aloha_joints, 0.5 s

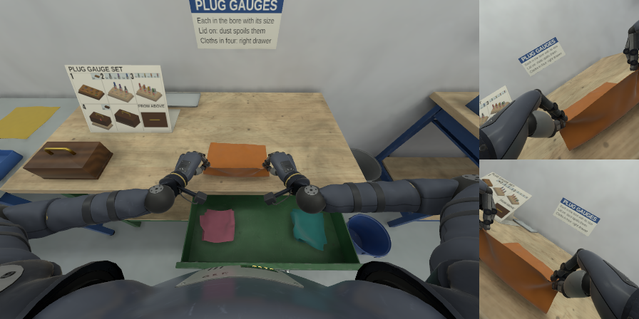R joints 60 54 -104 134 -23 -65 103, 457 -103 989, 48 25 -84, 83 17 52, 0, tips 14 40 125, 24 50 126, 5 50 126, -10 43 56, -22 41 51. L joints 41 60 -83 134 -22 -58 93, 457 129 990, 48 -24 -85, -84 16 -52, 0, tips 15 -44 124, 24 -50 126, 8 -51 127, -10 -43 56, -22 -42 51. Torso joints 791. Base. Head 0 54. Camera 123 0 1493, 58 0 -81, 0 -100 0
[0.712, 1.039, -1.441, 2.345, -0.381, -1.007, 1.624, 0.00, 0.015, -0.044, 0.124, 0.024, -0.050, 0.126, 0.008, -0.051, 0.127, -0.010, -0.043, 0.056, -0.022, -0.042, 0.051, 1.045, 0.941, -1.816, 2.331, -0.405, -1.134, 1.801, 0.00, 0.014, 0.040, 0.125, 0.024, 0.050, 0.126, 0.005, 0.050, 0.126, -0.010, 0.043, 0.056, -0.022, 0.041, 0.051, 0.791, 0.000, 0.000, 0.000, 0.002, 0.949]

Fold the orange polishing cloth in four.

[0.981, 1.003, -1.389, 2.249, 0.220, -0.971, 1.411, 0.00, 0.016, -0.057, 0.119, 0.021, -0.041, 0.122, 0.005, -0.040, 0.121, -0.011, -0.043, 0.056, -0.021, -0.041, 0.051, 1.306, 0.920, -1.765, 2.243, 0.148, -0.996, 1.655, 0.00, 0.017, 0.058, 0.119, 0.021, 0.041, 0.122, 0.005, 0.041, 0.121, -0.010, 0.043, 0.057, -0.022, 0.041, 0.051, 0.791, 0.000, 0.000, 0.000, 0.001, 0.949]
